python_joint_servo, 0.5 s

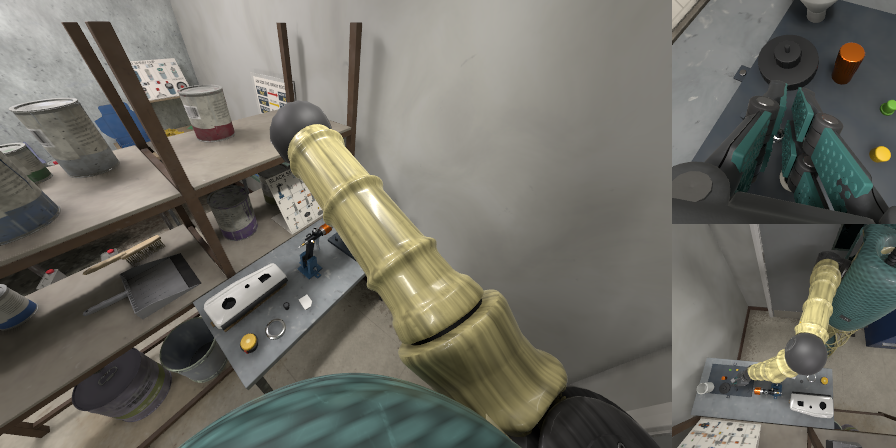R joints 111 -15 -22 100 16 23 -128, 855 -378 68, 61 -39 -69, -72 -64 -27, 9. Torso joints 762. Base. Head -19 42. Camera 129 -27 801, 70 -24 -67, -32 -95 0
arm.servo_j([1.938, -0.254, -0.381, 1.741, 0.274, 0.394, -2.237])
arm.gripper.move(0.009)
torso.move(0.762)
base.move(0.000, 0.000, 0.000)
head.move(-0.330, 0.731)

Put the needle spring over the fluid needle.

arm.servo_j([2.087, -0.002, -0.019, 1.966, 0.460, 0.711, -1.766])
arm.gripper.move(0.000)
torso.move(0.760)
